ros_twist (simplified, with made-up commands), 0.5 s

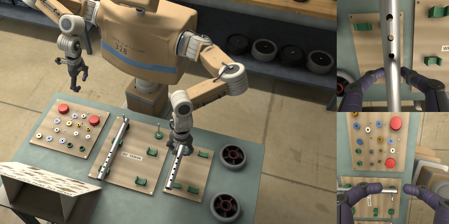R 336 -122 256, 0 0 -100, -99 -17 0, 32, tips 0 -25 130, 0 24 131. L 380 372 139, 0 0 -100, 17 -99 -1, 21, tips 0 19 145, 0 -19 146. Base. Camera 1012 622 1344, -53 -26 -81, -45 89 1

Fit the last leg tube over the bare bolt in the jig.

right_twist: {linear: {x: 0.000, y: 0.000, z: 0.000}, angular: {x: 0.00, y: 0.00, z: 0.00}}
right_gripper: {position: 0.032}
right_thumb: {thumb_x: 0.000, thumb_y: 0.000, thumb_z: 0.000}
right_index: {index_x: 0.000, index_y: 0.000, index_z: 0.000}
left_twist: {linear: {x: 0.040, y: -0.180, z: -0.008}, angular: {x: 0.01, y: 0.00, z: 0.00}}
left_gripper: {position: 0.006}
left_thumb: {thumb_x: 0.000, thumb_y: 0.000, thumb_z: 0.000}
left_index: {index_x: 0.000, index_y: 0.000, index_z: 0.000}
cmd_vel: {linear: {x: 0.000, y: 0.000}, angular: {z: 0.000}}
